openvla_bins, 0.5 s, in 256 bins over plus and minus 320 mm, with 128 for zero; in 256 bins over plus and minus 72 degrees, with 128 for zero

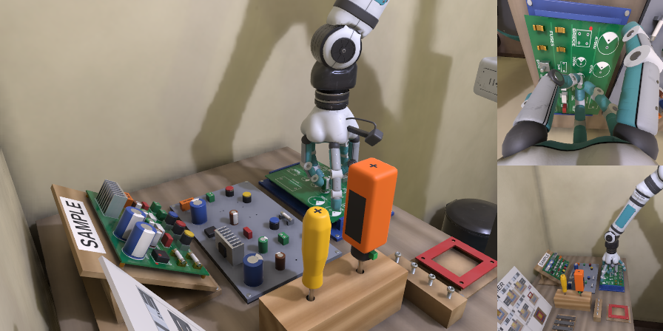R 152 25 759, 3 89 45, -96 -11 27, 9, tips 0 -13 146, 89 -29 145, 7 10 146, -8 11 146, -89 -29 145. Base. Camera 420, -3 -89 -45

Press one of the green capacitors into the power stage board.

128 132 130 128 128 128 0 128 128 128 128 128 128 128 128 128 128 128 128 128 128 128 128 128 128
